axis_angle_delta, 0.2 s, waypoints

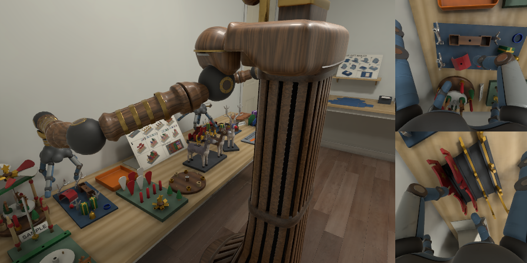R 693 -413 115, 13 1 -99, -43 90 -5, 86, tips 0 -53 179, 146 0 157, 0 52 179, -146 0 157. L 708 567 133, 1 -7 -100, -73 -68 4, 83, tips 0 52 179, 146 0 158, 0 -51 179, -146 0 157. Base. Camera -368 931 711, 58 -74 -35, -79 -61 -2

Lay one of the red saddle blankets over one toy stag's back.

right position: 0.0 0.0 0.0; gripper: 8.7; index: 0.0 0.0 0.0; middle: 0.0 0.0 0.0; ring: 0.0 0.0 0.0
left position: -0.1 0.0 -0.5; rotation: 0.58 -0.81 -0.01 0.3; gripper: 8.3; index: 0.0 0.0 0.0; middle: 0.0 0.0 0.0; ring: 0.0 0.0 0.0
base: 0.0 0.0 0.0
